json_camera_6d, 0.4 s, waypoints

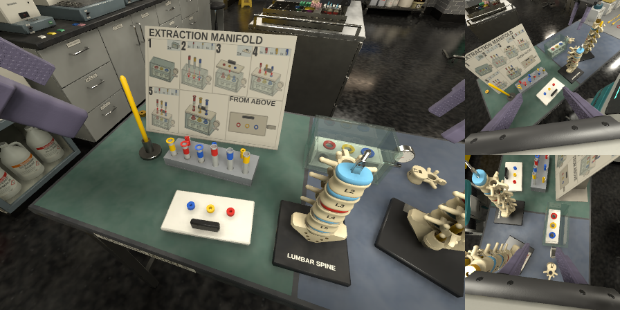R 381 -61 373, -31 58 76, 33 -68 65, 68. L -169 -59 192, 46 25 85, 66 54 -52, 106. Base. Head 5 46. Camera 441, 0 -69 -72
{"right": {"position": [0.381, -0.061, 0.373], "rotation": [-0.894, -0.448, -0.021, 0.327, -0.683, 0.653], "gripper": 0.068}, "left": {"position": [-0.169, -0.059, 0.192], "rotation": [0.589, -0.804, -0.080, 0.664, 0.538, -0.519], "gripper": 0.106}, "base": [0.000, 0.000, 0.000], "head": [0.088, 0.807]}

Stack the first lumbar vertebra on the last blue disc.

{"right": {"position": [0.483, 0.005, 0.485], "rotation": [-0.889, -0.454, 0.057, 0.383, -0.669, 0.637], "gripper": 0.068}, "left": {"position": [-0.169, -0.059, 0.192], "rotation": [0.589, -0.804, -0.080, 0.664, 0.538, -0.519], "gripper": 0.106}, "base": [0.000, 0.000, 0.000], "head": [0.088, 0.806]}
